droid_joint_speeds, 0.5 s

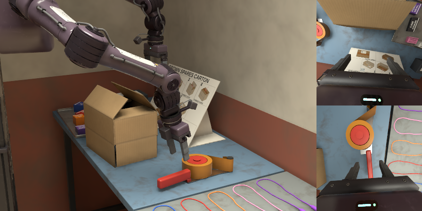R joints 49 59 -77 84 -50 -16 -97, 506 -334 937, 23 9 -97, 35 -94 0, 60. L joints 99 18 -112 80 -72 12 -11, 538 81 1117, 0 0 -100, -30 95 0, 110. Torso joints 940. Base. Camera 96 -1580 1511, 25 92 -30, 96 -26 -1

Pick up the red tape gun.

[0.12, -0.69, -0.15, -1.04, -0.30, 0.11, -0.19, 0.46, 0.01, 0.01, 0.01, 0.03, 0.00, -0.01, 0.02, 0.00, 0.000, 0.000, 0.000, 0.000]
